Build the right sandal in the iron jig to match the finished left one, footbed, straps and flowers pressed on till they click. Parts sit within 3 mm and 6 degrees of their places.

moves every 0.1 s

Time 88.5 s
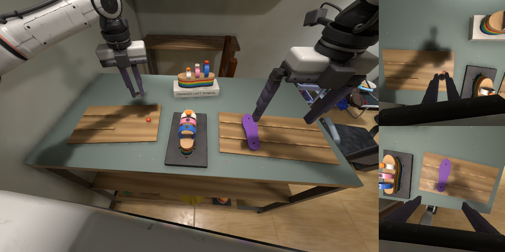C551 R563570312500600500600500494128e619521265 L455584354500600501598500520020e401532304 E510552

L546499473499507500500e518498510
L545499473499507500500e520495510
L545499473499508499500
L546498473499508499500
L546498474500507499500
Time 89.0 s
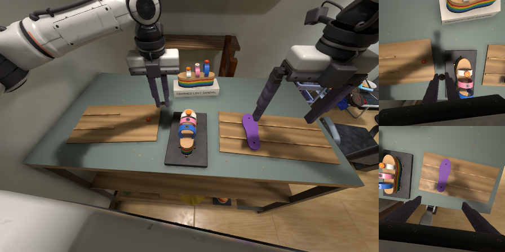C551 R563570312500600500600500494128e619521265 L481582339500600500600500505020e413530310 E510552

L544499475500507500500
L540500477500507500500
L529503483500505499500
L518506489499503499500
L508505495
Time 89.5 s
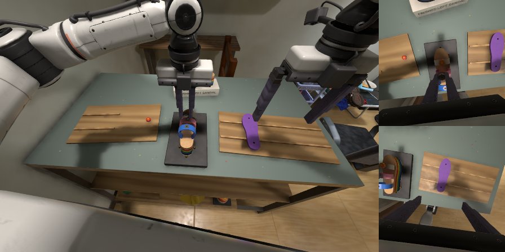C551 R563570312500600500600500494128e619521265 L499584328500600500600500495020e427530314 E510552

hold
hold
hold
L500502500501501500500
L501505501501502500500
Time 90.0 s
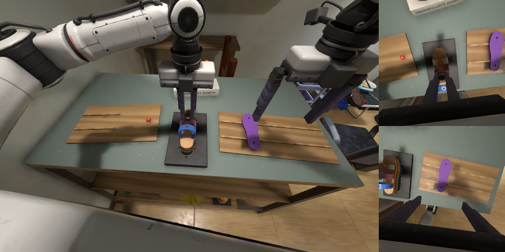C551 R563570312500600500600500494128e619521265 L500584328500600500600500494020e427531314 E510552

L500506501
L500506500
L500506500
L500507500
L500509500
